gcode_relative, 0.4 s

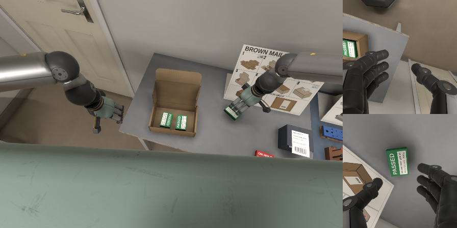R 504 -320 112, 8 7 -99, -66 75 0, 61, tips 0 -40 145, 23 39 147, 0 38 147, -23 39 147. L 370 266 206, 12 -1 -99, -1 100 -1, 40, tips 0 30 145, 23 -28 146, 0 -28 147, -23 -28 146. Base. Head 3 66. Camera 115 2 822, 41 2 -91, 5 -100 0

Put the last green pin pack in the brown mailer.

T1 G91 G1 X6.3 Y-6.6 Z-1.2 A0.1 B0.2 C1.0 S61.9
T2 G91 G1 X-0.2 Y0.3 Z0.0 A0.0 B0.0 C0.0 S39.6
